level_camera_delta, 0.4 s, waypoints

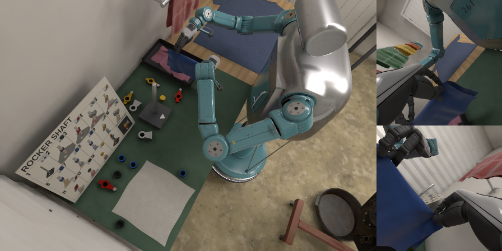R 43 833 789, -49 73 -48, -35 -67 -65, 0, tips 16 47 123, 21 60 125, 5 42 123. L 187 831 685, -7 95 31, -46 24 -85, 0, tips 16 -57 120, 20 -70 124, 5 -37 120. Base. Camera 1012, 10 90 43, 99 -11 0

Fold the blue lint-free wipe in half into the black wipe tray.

R446499523500500500501t503528485i499482493m500494496 L447500523500500501501t502483489i500515496m500502499
